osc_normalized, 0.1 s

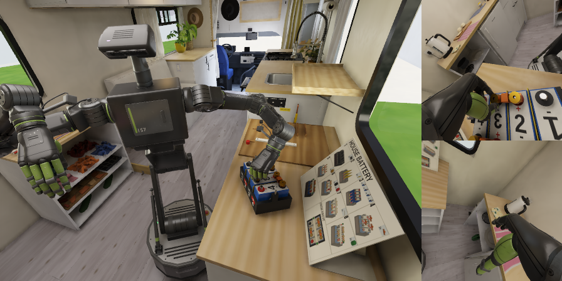R 381 -209 382, 0 -1 -100, 92 39 0, 96, tips 15 -12 123, 21 106 124, 4 106 125, -13 107 122, -28 104 102. L 287 403 129, 1 0 -100, -41 91 0, 5, tips 16 -34 123, 15 -64 125, 7 -44 68, -9 -40 59, -21 -39 54. Base. Camera 830 136 726, -82 12 -56, 19 98 -7

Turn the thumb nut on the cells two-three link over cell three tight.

[0.000, 0.000, 0.000, 0.000, 0.000, 0.000, -1.00, 0.000, 0.000, 0.000, 0.000, 0.000, 0.000, 0.000, 0.000, 0.000, 0.000, 0.000, 0.000, 0.000, 0.000, 0.000, -0.003, 0.001, 0.000, -0.006, 0.001, -0.080, 1.00, 0.000, 0.000, 0.000, 0.000, 0.000, 0.000, 0.000, 0.000, 0.000, 0.000, 0.000, 0.000, -0.001, -0.004, -0.007, 0.000, 0.000, 0.000]
